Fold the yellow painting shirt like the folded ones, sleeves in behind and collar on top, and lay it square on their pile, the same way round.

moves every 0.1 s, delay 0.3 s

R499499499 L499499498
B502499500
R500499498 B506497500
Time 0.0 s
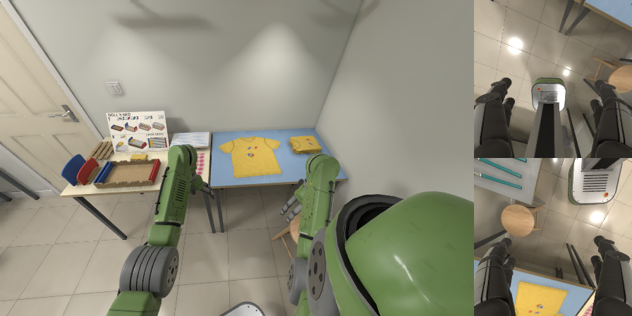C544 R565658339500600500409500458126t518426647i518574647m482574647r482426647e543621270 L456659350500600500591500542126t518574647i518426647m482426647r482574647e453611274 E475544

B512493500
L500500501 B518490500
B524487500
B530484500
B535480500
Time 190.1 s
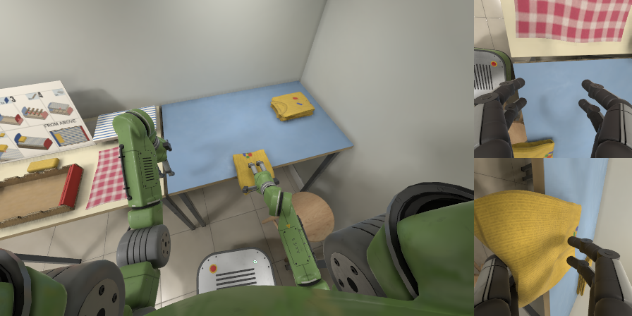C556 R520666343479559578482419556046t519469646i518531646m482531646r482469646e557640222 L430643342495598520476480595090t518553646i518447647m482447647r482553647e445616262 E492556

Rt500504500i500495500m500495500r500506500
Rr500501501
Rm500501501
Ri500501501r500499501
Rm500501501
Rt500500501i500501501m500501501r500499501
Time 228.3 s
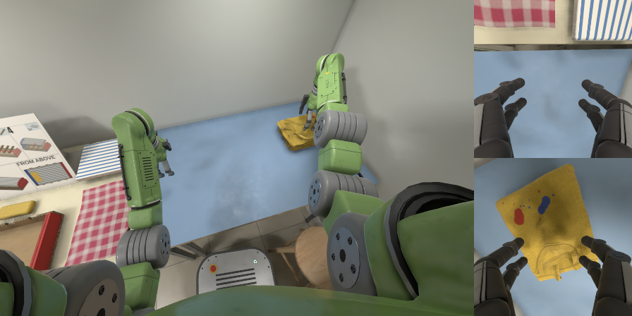C556 R583644401501600501504501400091t518446647i518554647m482553647r482447647e565579325 L430642341495598520476480595090t518553646i518447647m482447647r482553647e445616261 E492556

R502506499500492500500
R501507499500494500500
R501507499500496500500
R500508499500497500500
R500509498500498500500
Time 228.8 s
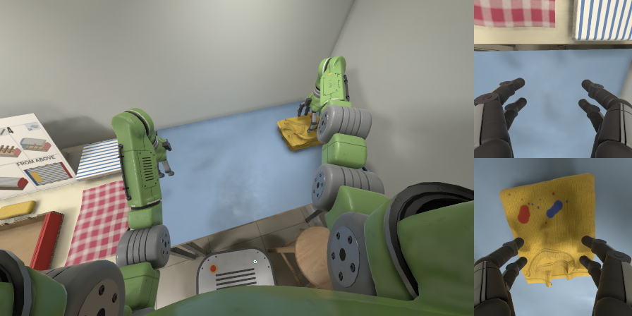C556 R585647402500600500525500403091t518446647i518554647m482553647r482446647e566578327 L430642341495598520476480595090t518553646i518447647m482447647r482553647e445616261 E492556

R500509498501498500500
R500508498
R500507498500499500500
R500505499t500498500i500502500m500502500r500498500
R499504499i500502499
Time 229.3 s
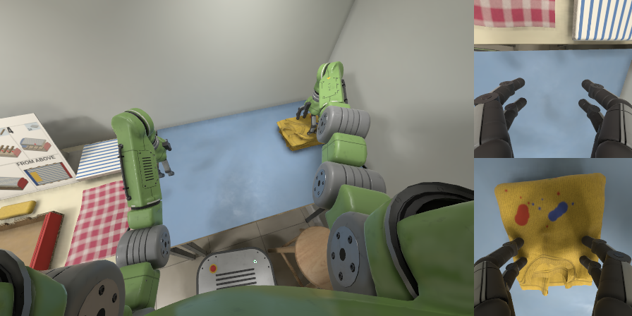C556 R585652402500600500530500405091t518446647i518554647m482553647r482446647e567581327 L430642341495598520476480595090t518553646i518447647m482447647r482553647e445616261 E492556

R499503498i500502499
hold
Rm500501500
hold
Rm500502499r500499499
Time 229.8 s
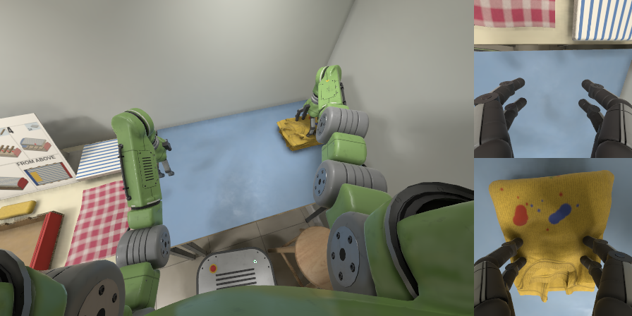C556 R586654402500600499530500405095t518445647i518556646m482555647r482445647e567581328 L430642341495598520476480595090t518553646i518447647m482447647r482553647e445616261 E492556

hold
hold
Rm500501500
Rt500499499
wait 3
Ri500501501m500501501
hold
Rt500500501r500500501
hold
hold
Ri500500499
Rt500502500i500499500m500499500r500502500
Rt500506500i500492500m500492500r500508500
R498500498t500510500i500486501m500486500r500514500
R497500497m500488500e498507497
R496500497i500493500m500494500r500506500e498511496
R496501497e497511496
